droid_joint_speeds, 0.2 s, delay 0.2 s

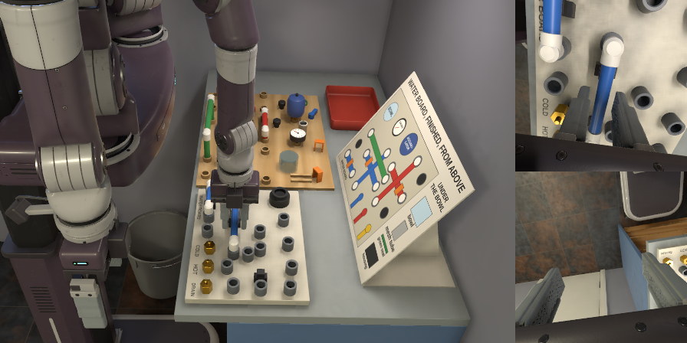R joints 80 5 30 139 -1 6 -79, 94 -381 247, 0 0 -100, 0 100 0, 94. L joints -50 53 28 98 0 1 -41, 272 -61 61, 0 0 -100, 100 -1 0, 29. Torso joints 924. Base. Camera 278 -832 828, 4 77 -63, 100 -2 4

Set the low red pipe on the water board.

[0.00, 0.00, 0.00, 0.00, 0.00, 0.00, 0.00, 0.00, 0.08, -0.34, 0.01, 0.28, -0.06, 0.05, -0.02, 0.70, 0.000, 0.000, 0.000, 0.00]
